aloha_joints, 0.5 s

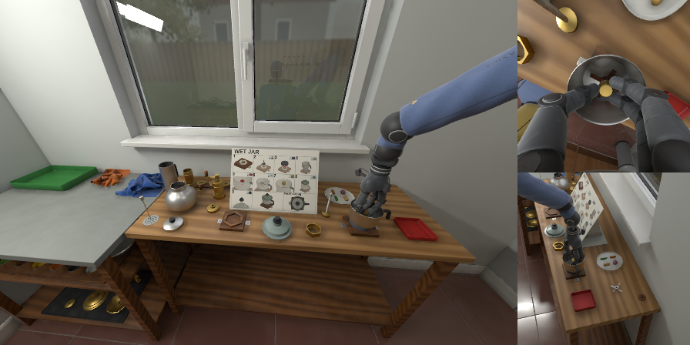R joints -21 141 -5 119 -38 26 -143, 599 -539 95, -1 -1 -100, 21 -98 0, 15, tips 0 -18 176, 15 19 178, -15 19 178. Torso joints 525. Base. Camera 144 -21 577, 86 -15 -49, -17 -98 0
[-0.365, 2.462, -0.090, 2.080, -0.671, 0.447, -2.489, 0.10, 0.000, -0.018, 0.176, 0.015, 0.019, 0.178, -0.015, 0.019, 0.178, 0.525, 0.000, 0.000, 0.000]

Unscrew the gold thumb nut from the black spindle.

[-0.360, 2.425, -0.060, 2.078, -0.721, 0.442, -2.636, 0.00, 0.000, -0.007, 0.170, 0.015, 0.009, 0.174, -0.015, 0.009, 0.174, 0.524, 0.000, 0.000, 0.001]
